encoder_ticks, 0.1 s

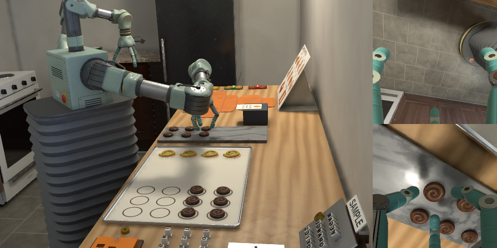R joints 67 52 -64 116 -146 128 57, 439 -269 62, 0 0 -100, -73 68 0, 56, tips 0 -36 147, 31 19 147, -31 18 147. L joints -23 133 12 96 -75 85 -102, 441 442 246, 0 0 -100, 0 -100 0, 142, tips 0 82 147, 71 -41 147, -71 -41 147. Torso joints 367. Base. Camera -541 -1781 651, 49 82 -31, 85 -53 -7
2810,2641,1314,3366,389,3505,2694,56,0,-36,147,31,19,147,-31,18,147,1783,3565,2180,3136,1192,3016,888,142,0,82,147,71,-41,147,-71,-41,147,367,0,0,2048

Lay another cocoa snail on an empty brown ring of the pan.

2805,2640,1314,3364,388,3500,2694,56,0,-36,147,31,19,147,-31,18,147,1783,3565,2180,3135,1192,3016,888,142,0,82,147,71,-41,147,-71,-41,147,367,0,0,2048
